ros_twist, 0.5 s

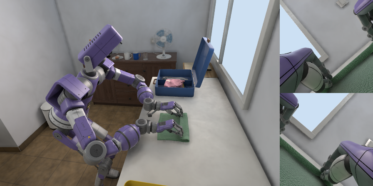R 648 -96 29, 76 1 -65, 64 15 76, 0, tips 15 39 125, 22 53 126, 2 51 125, -13 47 122. L 646 73 29, 77 2 -64, -64 13 -76, 0, tips 16 -37 124, 21 -52 126, 4 -51 125, -13 -47 122. Base. Camera 631 -801 690, -24 84 -49, 97 23 -7

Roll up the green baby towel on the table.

right_twist: {linear: {x: 0.024, y: 0.000, z: -0.001}, angular: {x: 0.00, y: 0.00, z: 0.00}}
right_gripper: {position: 0.000}
right_thumb: {thumb_x: 0.000, thumb_y: 0.000, thumb_z: 0.000}
right_index: {index_x: 0.000, index_y: 0.000, index_z: 0.000}
right_middle: {middle_x: 0.000, middle_y: 0.000, middle_z: 0.000}
right_ring: {ring_x: 0.000, ring_y: 0.000, ring_z: 0.000}
left_twist: {linear: {x: 0.023, y: -0.002, z: -0.002}, angular: {x: 0.00, y: 0.00, z: 0.00}}
left_gripper: {position: 0.000}
left_thumb: {thumb_x: 0.000, thumb_y: 0.000, thumb_z: 0.000}
left_index: {index_x: 0.000, index_y: 0.000, index_z: 0.000}
left_middle: {middle_x: 0.000, middle_y: 0.000, middle_z: 0.000}
left_ring: {ring_x: 0.000, ring_y: 0.000, ring_z: 0.000}
cmd_vel: {linear: {x: 0.000, y: 0.000}, angular: {z: 0.000}}
